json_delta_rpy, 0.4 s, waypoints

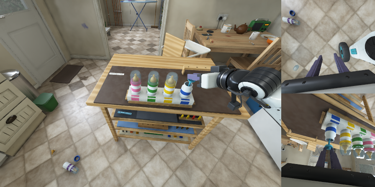R 568 -245 1038, 82 17 -54, -20 98 0, 17. L 57 347 403, 0 0 -100, 0 -100 0, 50. Base. Head 0 46. Camera 151 0 1351, 70 0 -72, 0 -100 0

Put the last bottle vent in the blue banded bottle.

{"right": {"position": {"x": 0.0, "y": 0.3, "z": -9.0}, "rotation": {"roll": 0.0, "pitch": 0.1, "yaw": 0.0}, "grip": 0.07}, "left": {"position": {"x": -0.1, "y": 0.0, "z": -0.1}, "rotation": {"roll": 0.1, "pitch": 0.0, "yaw": 0.0}}}
